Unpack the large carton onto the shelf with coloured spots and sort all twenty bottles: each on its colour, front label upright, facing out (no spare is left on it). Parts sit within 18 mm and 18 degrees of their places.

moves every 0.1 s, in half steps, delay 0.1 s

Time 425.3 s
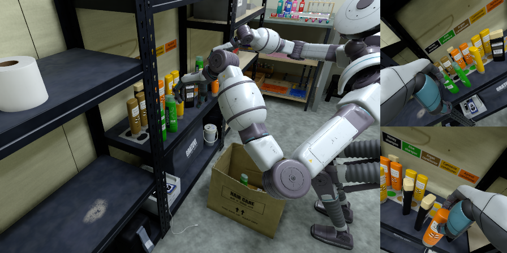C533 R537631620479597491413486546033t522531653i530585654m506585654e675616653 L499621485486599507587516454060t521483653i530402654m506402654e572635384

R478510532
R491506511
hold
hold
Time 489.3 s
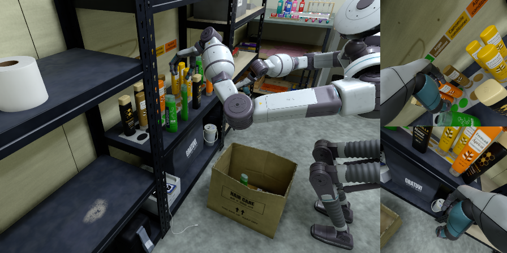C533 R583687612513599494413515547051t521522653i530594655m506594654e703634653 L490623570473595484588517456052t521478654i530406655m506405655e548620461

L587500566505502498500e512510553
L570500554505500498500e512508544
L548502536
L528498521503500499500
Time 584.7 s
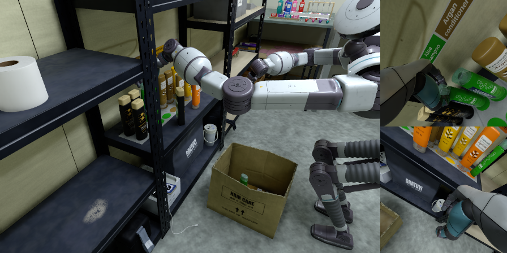C533 R583687612513599493413515546051t521522653i530593655m506594655e703627656 L439633551468589469588516455025t522465653i530420654m506419654e545603463

hold
hold
L500504500498500499500
L499512502
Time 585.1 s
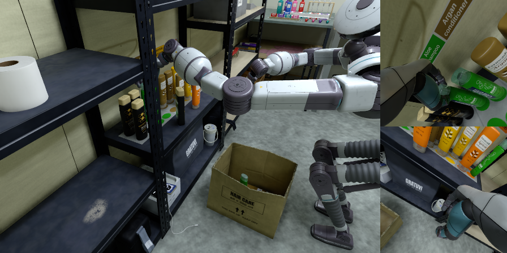C533 R583687612513599493413515546051t521522653i530593655m506594655e703627656 L439633552468589469588516454025t522465653i530420654m506419654e545603463

L499514502
L499510502t502476492i499515495m500507497
L500504500t501492498i500505499m500502499
Lt500501500i500499500m500499500
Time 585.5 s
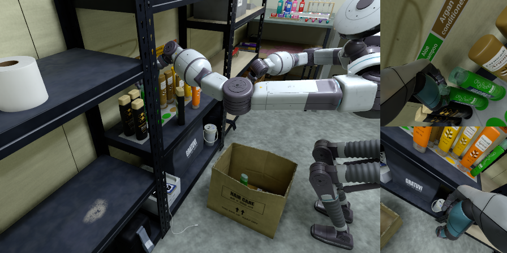C533 R583687612513599493413515546051t521522653i530593655m506594655e703627656 L439636552468589468588515454025t522465653i530419654m506419654e545604464

hold
Lt500501500i500499500m500499500
hold
Lt500502500i500498500m500497500
Lt500502500i500498500
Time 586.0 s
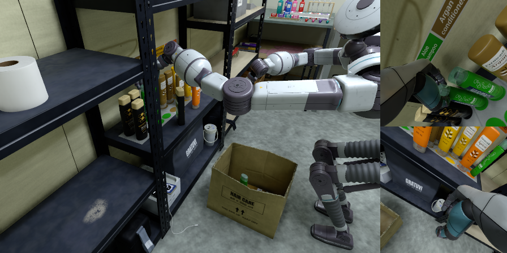C533 R583687612513599493413515546051t521522653i530593655m506594655e703627656 L439636552468589468588515454030t522467653i530417654m506417654e545604464

Lt500502500i500498500m500498500
hold
hold
Lt500501500
Lm500499500e497482497
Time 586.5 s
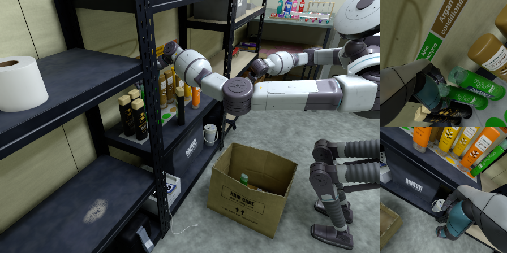C533 R583687612513599493413515546051t521522653i530593655m506594655e703627656 L439636552468589468588515454034t522469653i530415654m506415654e545604464

Le496470494
Li500499501e496466494
L502500501
hold
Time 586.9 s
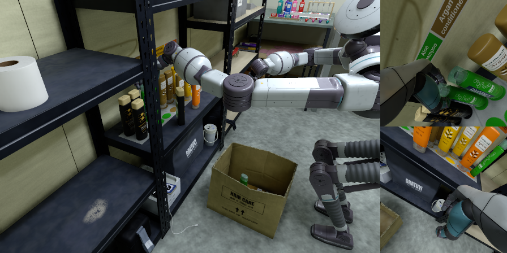C533 R583687612513599493413515546051t521522653i530593655m506594655e703627656 L439636552468589468588515454035t522470653i530414655m506414654e545600463

hold
hold
hold
L500482500t500503501i500498500m500497501
L500466500i500497500
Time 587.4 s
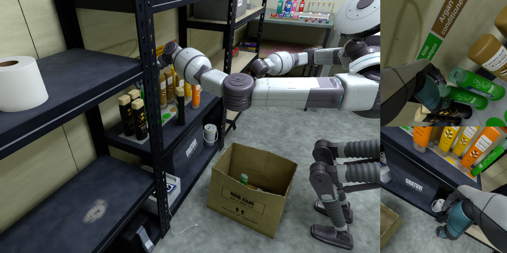C533 R583687612513599493413515546051t521522653i530593655m506594655e703627656 L439636552468589468588515454036t522470653i530414655m506414654e545599463

L500454500m500497500
L503456499501498498500i500499500m500499500e499472502
L515464496503492497500t500502500i500498500m500498500
L535476489509484495500t500501500i500500499m501500500
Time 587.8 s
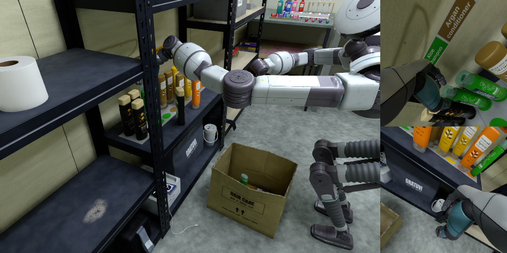C533 R583687612513599493413515546051t521522653i530593655m506594655e703627656 L439628552468589468588515455042t521473654i530411655m506411655e545595463

L558488481516474494500t500504500i500497500m500497500
L578494475523466492500t500501500i500499500m500499500
L597494472527458492500t500504500i500496500m500496500e497516442
L607490468529452493500t500504500i500497500m500497500e498516445
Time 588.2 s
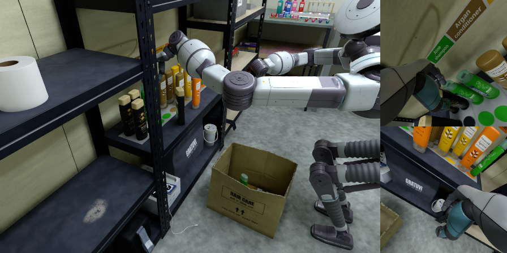C533 R583687612513599493413515546051t521522653i530593655m506594655e703627656 L450625549477594474595516471046t521475654i530409655m506409655e544596456

L612488467530450496500t500503500e501520448
L609490469527452498500
L594498473521458502500
L579502479516466503500
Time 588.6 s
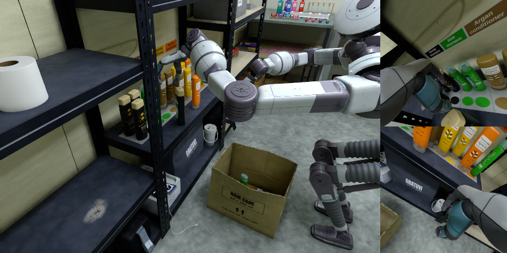C533 R583687612513599493413515546051t521522653i530593655m506594655e703627656 L473623543484598489598517508052t521478654i530406655m506406655e544600444

L556504485510474502500
L534500491504484502500
L516500498500492500500e499496502
hold
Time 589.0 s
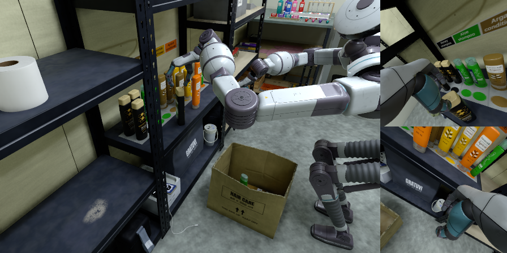C533 R583687612513599493413515546051t521522653i530593655m506594655e703627656 L485623540482598495594518527052t521478654i530406655m506406655e544605441

L500500500
hold
L500504500
L500522500
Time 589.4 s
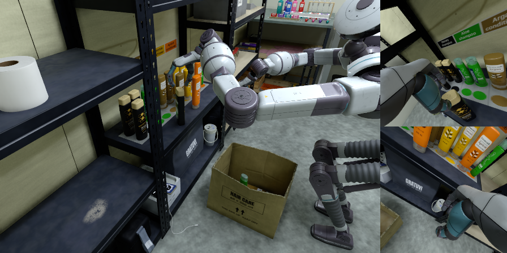C533 R583687612513599493413515546051t521522653i530593655m506594655e703627656 L486623540483598494594518528052t521478654i530406655m506406655e544604441

L501540503500502500500
L499548502
L500542500t500497500i500502500m500502500
L500534500i500501500m500501500
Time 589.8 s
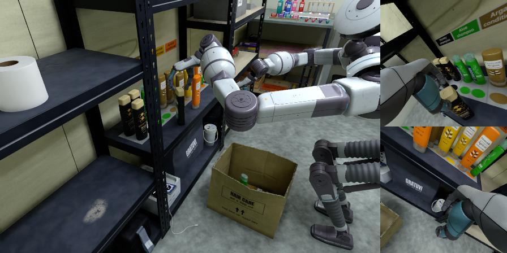C533 R583687612513599493413515546051t521522653i530593655m506594655e703627656 L486629540483598495594518528052t521478654i530406655m506406655e545608441

L500524500t501491499i500505499m500503499
L500512500t500498500i500502500m500502500
Lt500496500i500504500m500505500
Lt500497500i500506500m500507500
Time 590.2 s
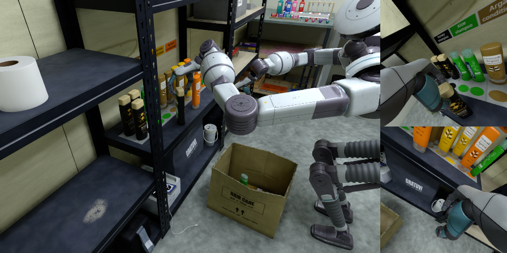C533 R583687612513599493413515546051t521522653i530593655m506594655e703627656 L486635540483598495594518527043t522472653i530410654m506408654e545611440

Lt500496500i500509500m500510500
Lt500496500i500504500m500505500
Lt500501500i500499500m500505500
Lt501488497i499507498m500503498
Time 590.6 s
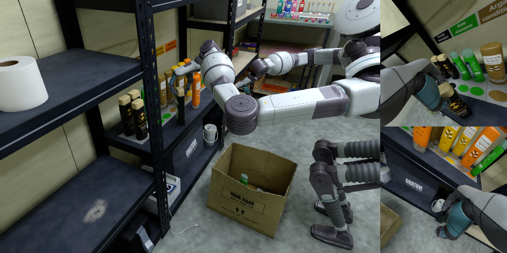C533 R583687612513599493413515546051t521522653i530593655m506594655e703627656 L486635540483598495594518527035t522471654i530416655m506416655e545611440

Lt502475493i499516496m500507497
Lt503464488i499522493m500510496
L500498500t503466489
L500488500t503466489i500522493m501512496e499486497
L496476498500502500500
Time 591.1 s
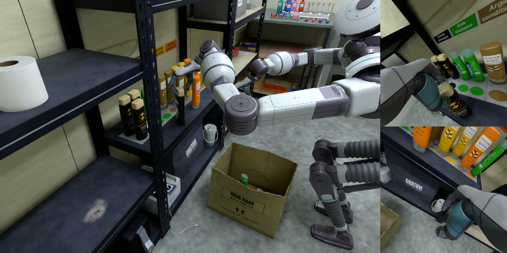C533 R583687612513599493413515546051t521522653i530593655m506594655e703627656 L486635540483598495595518527031t522468653i529416654m505417654e545611440

L483472493500510500500m501511496
L467478486501520498500t503468490i499520494
L442484473501532498500t503469490i499519494m500510496
L422488464501544498500t503471491i499518495m500509497
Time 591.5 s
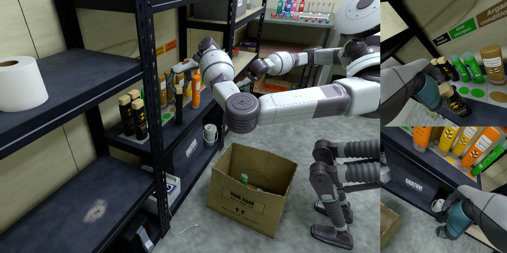C533 R583687612513599493413515546051t521522653i530593655m506594655e703627656 L483631539483599495596517521031t522469653i530417654m506418654e545608437

L409492459502550501500t502472491i500517495e510492426
L409496459504554502500t502472492e510492430
L410496457504554502500t502473492m501508497e511494439
L413494458504552500500i499516495e508494456
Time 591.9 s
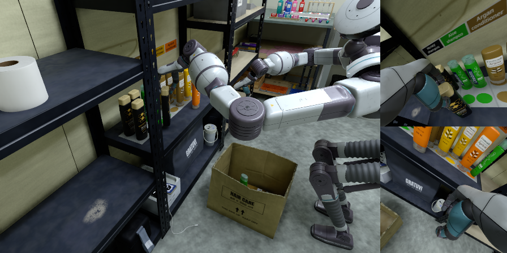C533 R583687612513599493413515546051t521522653i530593655m506594655e703627656 L466630532484599500598516488031t521469653i530417654m506417654e547606424

L423498462503542499500t502474492
L439502470502532501500
L459506480502522501500
L475506487502512501500t502472492i500517495
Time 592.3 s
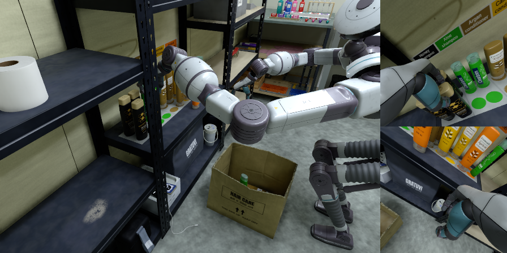C533 R583687612513599493413515546051t521522653i530593655m506594655e703627656 L450631524486599505590515459031t521469653i529417654m506417654e548605419

L488502493
hold
L500496500
hold
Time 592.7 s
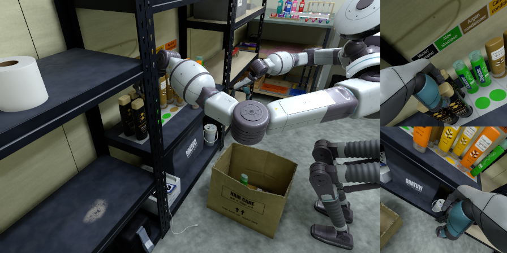C533 R583687612513599493413515546051t521522653i530593655m506594655e703627656 L447632522487599507588515454031t521469653i530417654m506417654e548606419

hold
hold
L500504500501502503500
L499512502
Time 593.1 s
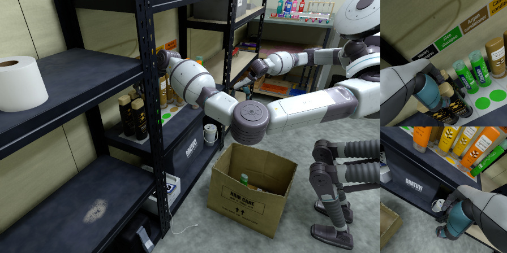C533 R583687612513599493413515546051t521522653i530593655m506594655e703627656 L447632523486599507588515454031t521469653i530417654m506417654e548606419

L499516502
L502514501t502479495i500512497m500506498
Lt501493498i500504499m500502499
L501502498t500501500i500499500m500499500
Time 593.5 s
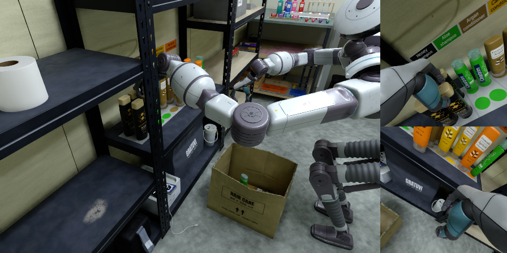C533 R583687612513599493413515546051t521522653i530593655m506594655e703627656 L446635523485599507587516454032t521469653i530417654m506417654e548608419

hold
Li500499500m500499500
Lt500501500m500499500
Lt500503500i500498500m500497500
Lt500505500i500496500m500496500
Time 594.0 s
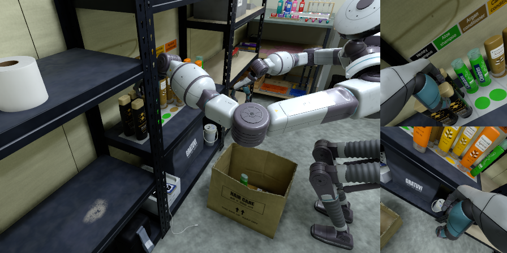C533 R583687612513599493413515546051t521522653i530593655m506594655e703627656 L447635523485599507587516454036t521471653i530415654m506415654e548608418

Lt500504500i500496500
Lt500502500i500497500
R499498502t500501500m500499500 L500496500t500501500i500498500m500498500
R492486509501506503500 L500480500t500502500i500497500m500497500
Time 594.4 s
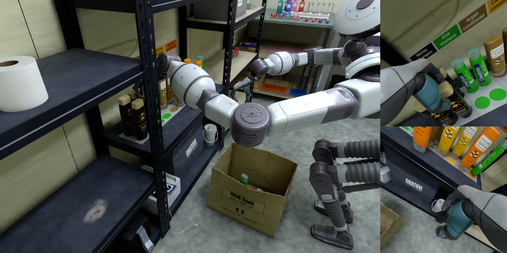C533 R583687612513599493413515546051t521522653i530593655m506594655e703627656 L447635523485599507587516454044t521475653i530410654m506411654e548608418

R482472523499514506500i500499500 L500462500i500498500m500497500
R465456537498520510500 L502454501t500501500
R447448551498526514500t500501500m500499500e480488500 L507458499e497476501
R426448562499530517500e464492498 L527466492498500495500e503478484
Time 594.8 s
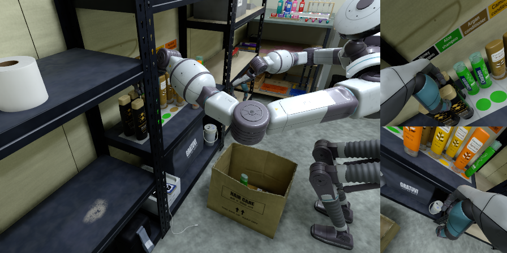C533 R579682616509599492416512553049t522523653i530593655m506593655e702626656 L447629523485599507587516454048t521477653i530408654m506408654e548605419

R413450565499530517500i500499500e452498495 L552478481497500492500e508486466
R407450565497530516500e440504492 L573502477495500491500e512500451
R405448564497530516500e435502489 L580520476495500491500
R411442555499530517500e434498487 L573544481496500489500
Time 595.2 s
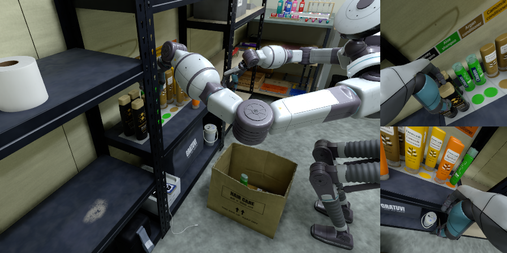C533 R561671629496599489429504570047t522524653i530592655m506592655e692625655 L456625520489599505588512454049t521477653i530408655m506408654e549603413

R420434544500530515500e436492486 L557562490
R436424532500528515500e442486488 L543586497
R452416521501526513500e449482491 L539600499499500497500
R465408511502526512500e455476494 L544596493500500500500
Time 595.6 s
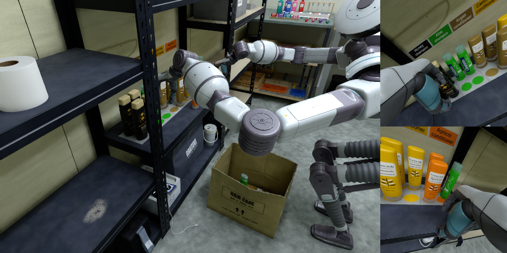C533 R545658639483598489444499583047t522524653i530591655m506592655e679624652 L469637517493600504588508453049t521477653i530408655m506408654e553607405

R473402506502526510500e455472494 L556578487501500503500
R477400508503526508500e452468490 L579562473503500503500
R478400515506528507500e448464489 L598550464503500503500
R472412525507528503500e441460486 L610540458502500505500
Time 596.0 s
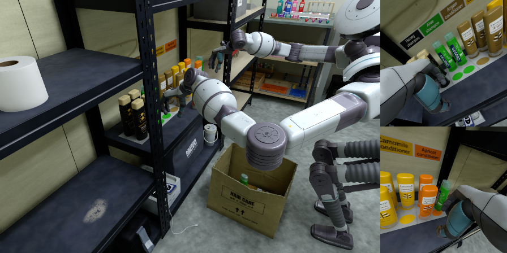C533 R538638641474596494461495592047t522524653i530591655m506592655e670618651 L481654515491600504588510454049t521477653i530408655m506408654e558614395

R465426537510530502500e436460481 L612536457502500505500
R455446555512530498500e430460475 L597534461
R447464569513530495500e425460468 L576532470502502501500
R440486579515530491500e421464460 L549526482
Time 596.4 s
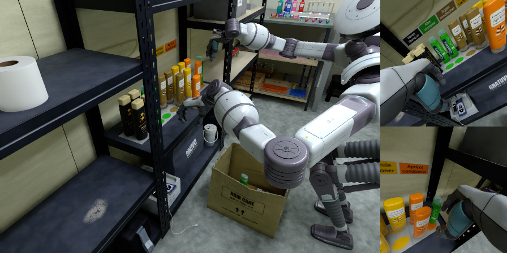C533 R531622649472596505481489598047t522524653i530591655m506592655e657610647 L503661506487599506588514454049t521477653i530408655m506408654e567614380

R437500582515528491500e421468455 L530520491
R446508570514522493500e433476458 L512510497
R459512554511514494500e449484467 L504504500500500500500
R473510536508508497500 L500496500
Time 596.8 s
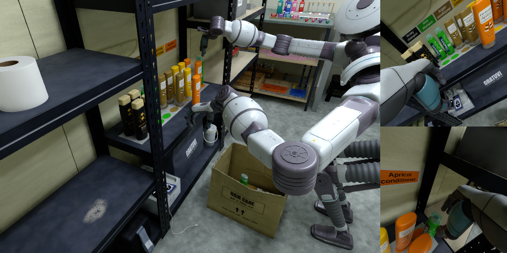C533 R519620665480596518499482598047t522524653i530591655m506592655e642603638 L511666504487599507587515453049t521477653i530408655m506408654e571614375

R484508522505506498500
R493504510
R498504504
hold
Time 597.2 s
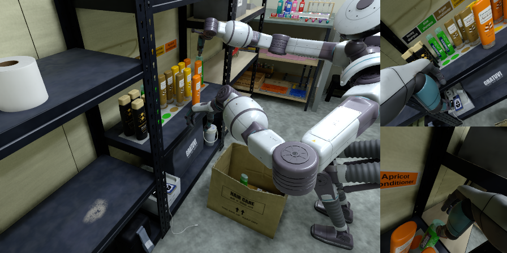C533 R515621671483596522504479598047t522524653i530591655m506592655e636602634 L511665503487599507587515453049t521477653i530408655m506408654e571614375

hold
R498522499500502500500
R499544497500506500500
R499556497
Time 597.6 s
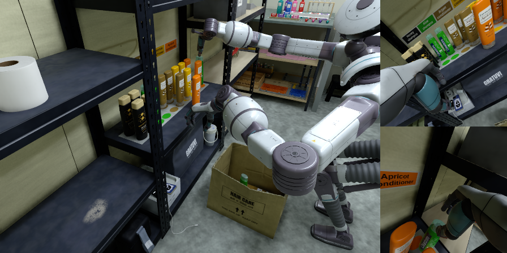C533 R515622671483596522504478597047t522524653i530591655m506592655e636602634 L511665504487599507587515453049t521477653i530408655m506408654e571614375

R498546499t500502500i500498500m500498500
R500534500t500505500i500495500m500495500 L500500500
R501524498t500506500i500494500m500493500e502506501
R500514500t500508500i500492500m500492500
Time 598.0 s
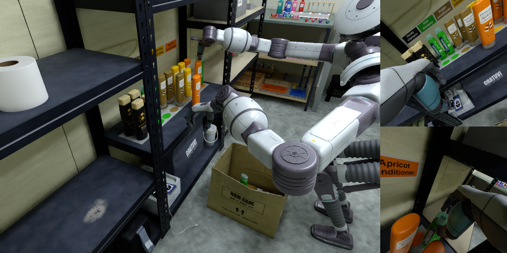C533 R515633671484596523506478597044t522526653i529589655m506590655e636608633 L510665504487599507587515453049t521477653i530408655m506408654e571614375

Rt500510500
Rt500504500i500494500m500494500
Rt500499500i500499500m500494500
Rt500510497i500490497m500496498
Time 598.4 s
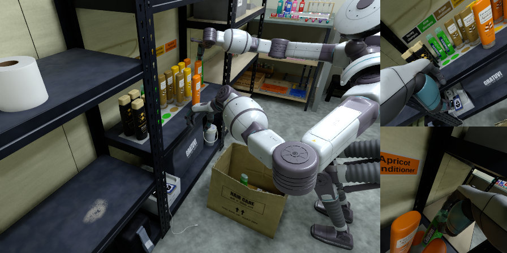C533 R515634671484596523506478597029t522534654i530584655m506582655e637608634 L511665504487599507587515453049t521477653i530408655m506408654e571614375

Rt502525492i500483495m500494497
Rt502528491i500483495m500495497
R501498498t502524493i500485495
R501486498i499483495m500494498
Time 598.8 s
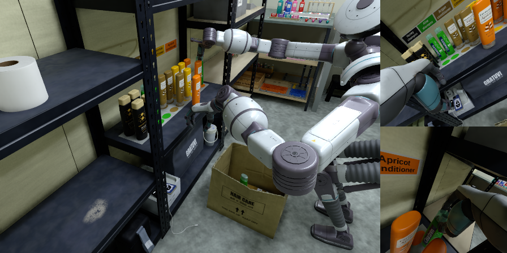C533 R515634671484596523506478597025t521535653i530581655m506579654e637608634 L510665504487599507587515453049t521477653i530408655m506408654e571614375

R504474495501498498500
R514464487504494495500t503526492i499483495m501493498
R527460472508488492500t504529491i500481494m501492497
R544458454509480489500t504532489i500479493
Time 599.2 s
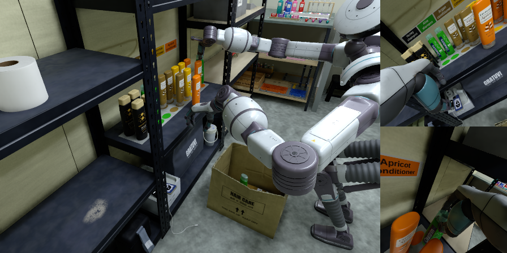C533 R516631669485596523504477597025t521535653i529581654m506579654e637607635 L510665504487599507587515453049t521477653i530408655m506408654e571614375

R556456435510472487500i500478492m500491496e554486541
R559462423510468487500i499479493e559486540
R551466417507466488500t504530489i499480493e551490533
R539480404504462491500e542500524
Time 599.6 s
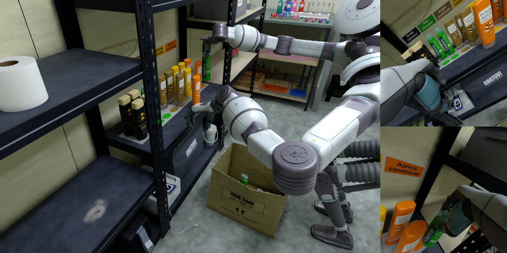C533 R527622658487595529485470594024t521535653i531580654m506579654e648604642 L510665504487599507587515453049t521477653i530408655m506408654e571614375

R528490390498460495500t504529490i499481494m501493497e533504519
R513498379492460499500e518508510
R500502374489462500500t504528491e497512497
R488506371487466499500e481514488
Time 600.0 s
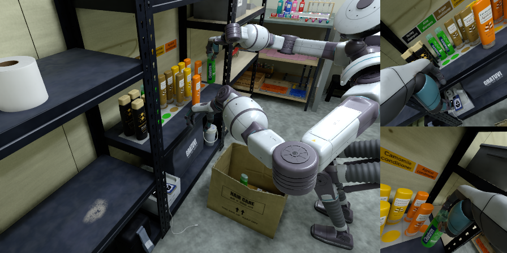C533 R533620636483595525459470586025t521535653i530581654m506579654e655605646 L510665504487599507587515453049t521477653i530408655m506408654e571614375

R483506371486470498500i499481494e469512480
R481506372486472496500t504527491e461512475
R478504373488474497500e454510470
R473504375491476496500e448508465
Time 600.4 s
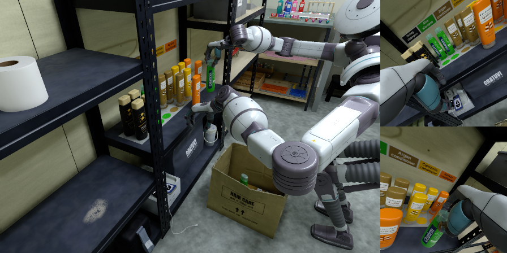C533 R530622609480597513440477577025t522535653i530581654m506579654e649608643 L510665504487599507587515453049t521477653i530408655m506408654e571614375

R466506377491476496500e443506460
R457506386491478496500e441506455
R452506399492480499500e442506453
R443506410494482499500e443504450
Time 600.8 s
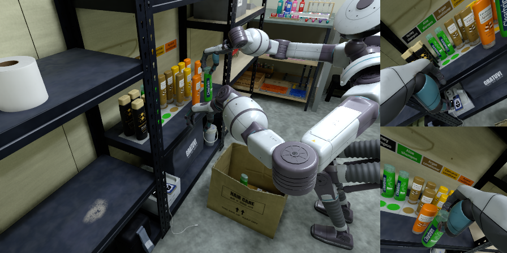C533 R523624584481598504427484567025t522535653i529581654m506579654e638610634 L510665504487599507587515453049t521477653i530408655m506408654e571614375

R433508419496482500500e442502447
R415508429495484502500e442500442
R402512439497484503500e442500438
R388512452498484506500e443498434
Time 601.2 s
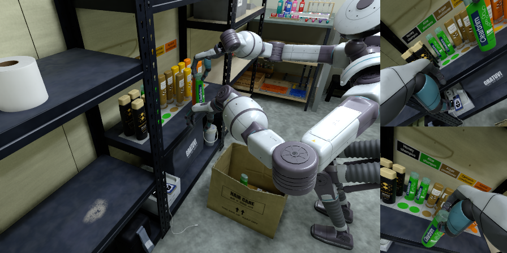C533 R509626566482598498419487558025t522535653i529581654m506579654e625610623 L511665504487599507587515453049t521477653i530408655m506408654e571615375

R380514466498486506500e445496431
R375516481499488508500e447494430
R379514492500490511500e453492432
R399512502500494511500e462494442
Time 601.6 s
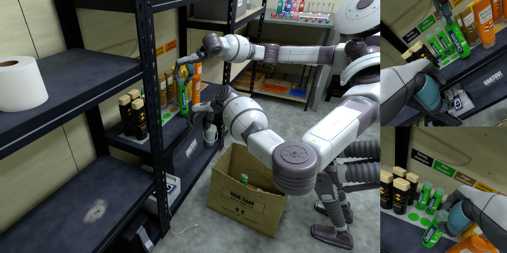C533 R485629558481598494414486549025t522535653i529581654m506579654e613609608 L510665504487599507587515453049t521477653i530408655m506408654e571614375

R421506507501496509500e470494452
R447504508e481496468
R466500507499498506500e488496482
R484500506500500504500
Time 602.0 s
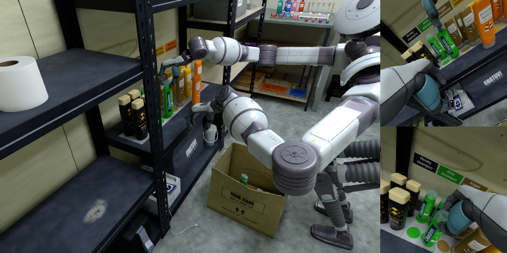C533 R467631558477597494413483546025t522535653i529581654m506579654e606607597 L510666504487599507587515453049t521477653i530408655m506408654e571614375

hold
hold
R500498500m500494498
hold
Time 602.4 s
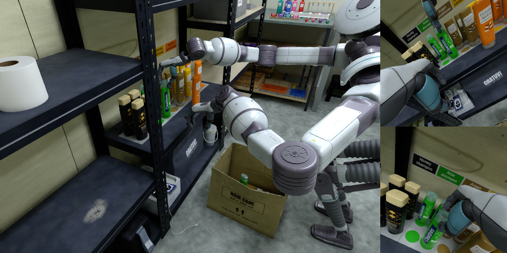C533 R465632558476597494413481546025t522535653i529581654m506579654e606607596 L510665504487599507587515453049t521477653i530408655m506408654e571614375

hold
R501504503
R500512504497498501500
R500514504
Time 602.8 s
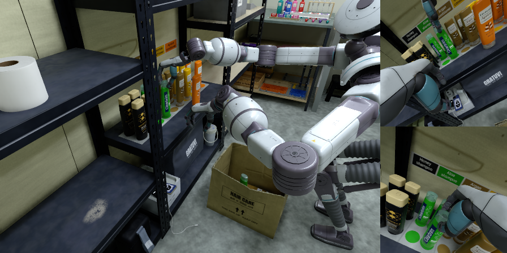C533 R465632558475597494413481546025t522535653i529581654m506579654e606607596 L510665504487599507587515453049t521477653i530408655m506408654e571614375

R501512503498500499500t503521494i500486496m500495499
Rt501507499i500495499m500498500
Rt500499500i500501500m500501500
R500502500
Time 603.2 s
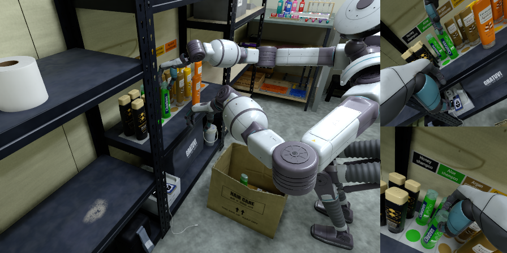C533 R465634559475597492413482546025t522534653i530581655m506579654e606609596 L510665504487599507587515453049t521477653i530408655m506408654e571614375

Ri500501500m500501500
Rt500500499i500501500m500501500
Rt500498500i500503500m500503500
Rt500496500i499504500m500505500
hold
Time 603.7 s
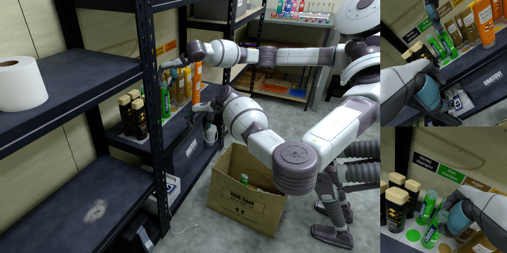C533 R465635559476597492413482546030t522532653i530584655m506581654e606609596 L511665504487599507587515453049t521477653i530408655m506408654e571614375

Ri500501500
R500496500m500502500 L502502501
R500480500t500497500i501502500m500504500 L509516504501496498500
R500462500 L522532509500490496500
